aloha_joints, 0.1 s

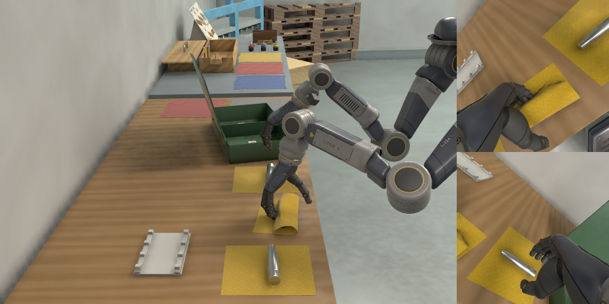R joints -23 42 16 92 -15 -95 1, 575 -117 952, -1 0 -100, 100 0 -1, 50, tips 15 14 124, 21 79 126, 4 79 125, -12 80 122, -28 81 109. L joints 21 60 -60 71 44 -93 31, 557 119 876, -41 3 -91, -91 7 41, 81, tips 15 1 124, 21 -95 125, 4 -95 125, -13 -94 122, -28 -96 107. Torso joints 564. Base. Camera 621 1350 1542, 7 -92 -38, -100 -6 -4
[0.373, 1.056, -1.055, 1.234, 0.774, -1.619, 0.542, 0.84, 0.015, 0.001, 0.124, 0.021, -0.095, 0.125, 0.004, -0.095, 0.125, -0.013, -0.094, 0.122, -0.028, -0.096, 0.107, -0.407, 0.725, 0.285, 1.608, -0.265, -1.654, 0.019, 0.52, 0.015, 0.014, 0.124, 0.021, 0.079, 0.126, 0.004, 0.079, 0.125, -0.012, 0.080, 0.122, -0.028, 0.081, 0.109, 0.564, 0.000, 0.000, 0.000]

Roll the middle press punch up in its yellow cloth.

[0.380, 1.051, -1.056, 1.254, 0.773, -1.629, 0.547, 0.83, 0.015, 0.001, 0.124, 0.021, -0.093, 0.126, 0.004, -0.094, 0.125, -0.013, -0.095, 0.122, -0.028, -0.095, 0.106, -0.407, 0.725, 0.285, 1.608, -0.264, -1.654, 0.019, 0.52, 0.015, 0.015, 0.124, 0.021, 0.079, 0.126, 0.004, 0.079, 0.125, -0.012, 0.080, 0.122, -0.027, 0.081, 0.109, 0.564, 0.000, 0.000, 0.000]
